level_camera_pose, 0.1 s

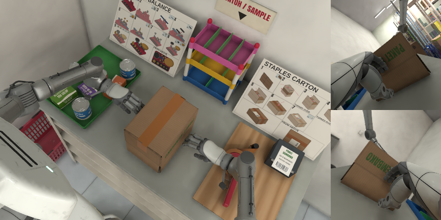R 179 1112 465, -51 77 39, -61 -64 47, 59, tips 12 13 134, 25 89 136, 6 88 135, -12 89 131. L -71 1111 635, 55 77 -32, -66 64 38, 60, tips 12 -13 134, 25 -88 135, 7 -89 135, -11 -89 131. Base. Camera 2024, 6 86 51, 100 -6 0
R545778366449577539439436547059t500500500i500500500m500500500r500500500 L482778409555577468434564538060t500500500i500500500m500500500r500500500 B500500500

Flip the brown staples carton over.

R543778368449577539439436547059 L484778407555577468434564538060
